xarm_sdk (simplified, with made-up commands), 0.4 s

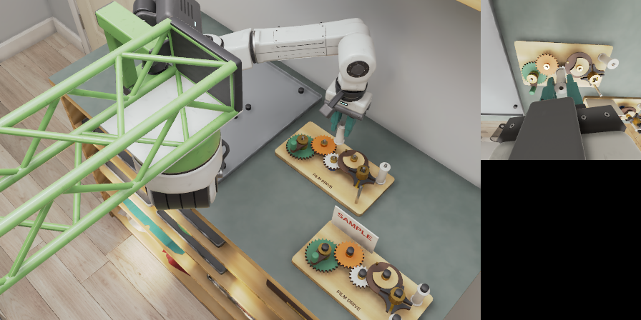R 794 -23 961, 0 0 -100, 23 -97 0, 24. Base. Camera 50 -431 1916, 42 43 -80, 70 -71 -2
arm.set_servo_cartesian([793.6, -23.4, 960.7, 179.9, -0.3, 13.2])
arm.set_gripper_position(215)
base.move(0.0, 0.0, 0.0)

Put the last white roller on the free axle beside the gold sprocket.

arm.set_servo_cartesian([745.1, -105.5, 977.0, 179.9, 0.1, 19.7])
arm.set_gripper_position(0)
base.move(0.1, 0.0, 0.0)
